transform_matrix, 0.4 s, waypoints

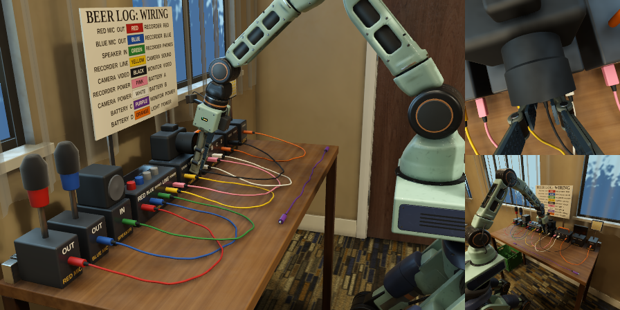R 625 -34 65, 33 0 -95, 0 -100 0, 20. Base. Camera 87 1077 480, 35 -89 -30, -93 -35 -3
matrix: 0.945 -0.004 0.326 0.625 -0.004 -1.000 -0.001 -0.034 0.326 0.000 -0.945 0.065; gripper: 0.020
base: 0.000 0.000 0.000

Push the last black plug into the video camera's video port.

matrix: 0.940 -0.003 0.341 0.626 -0.003 -1.000 -0.001 -0.034 0.341 0.000 -0.940 0.065; gripper: 0.031
